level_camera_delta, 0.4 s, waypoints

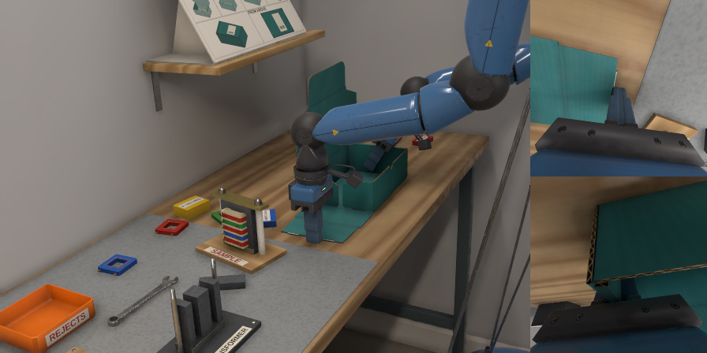R 235 567 1528, -44 86 26, -49 1 -87, 13. L 60 583 1167, 0 100 -1, -50 -1 -87, 0. Base. Camera 595, -2 36 93, 100 7 0

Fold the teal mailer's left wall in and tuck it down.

R500508500500500500487 L501499506501500500500 B500500500
